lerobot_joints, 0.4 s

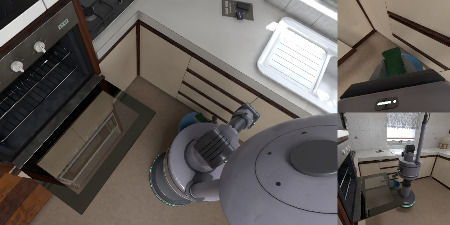R joints 107 112 78 104 54 -27, 90 -375 485, 54 -39 -74, -59 -81 -1, 51. Torso joints 159. Camera 163 286 1939, 9 -37 -93, -84 -53 13
{"j1.pos": 106.7, "j2.pos": 112.2, "j3.pos": 77.7, "j4.pos": 104.2, "j5.pos": 53.7, "j6.pos": -26.8, "grip.pos": 47, "t1.pos": 159.3}

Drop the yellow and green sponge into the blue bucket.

{"j1.pos": 106.7, "j2.pos": 111.6, "j3.pos": 78.7, "j4.pos": 104.6, "j5.pos": 53.9, "j6.pos": -27.3, "grip.pos": 45, "t1.pos": 117.4}
